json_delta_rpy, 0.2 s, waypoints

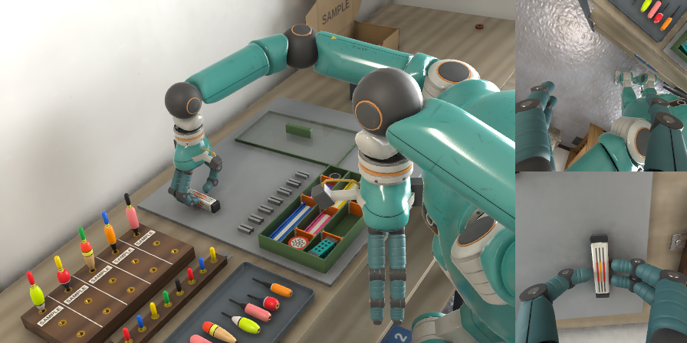R 621 -150 810, 0 0 -100, 57 82 0, 25, tips 0 -21 130, 12 21 131, -12 20 130. L 267 337 1058, 0 0 -100, 0 -100 0, 126, tips 0 75 145, 12 -74 147, -12 -74 147. Base. Camera 312 943 1626, 13 -82 -56, -99 -10 -9

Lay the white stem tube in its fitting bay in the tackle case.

{"right": {"position": {"x": 0.1, "y": -0.4, "z": -1.5}, "grip": 0.14, "thumb": {"thumb_x": 0.0, "thumb_y": 4.5, "thumb_z": 0.0}, "index": {"index_x": 0.0, "index_y": -4.5, "index_z": 0.0}, "middle": {"middle_x": 0.0, "middle_y": -4.5, "middle_z": 0.0}}, "left": {"position": {"x": 0.3, "y": -0.2, "z": 0.2}}}
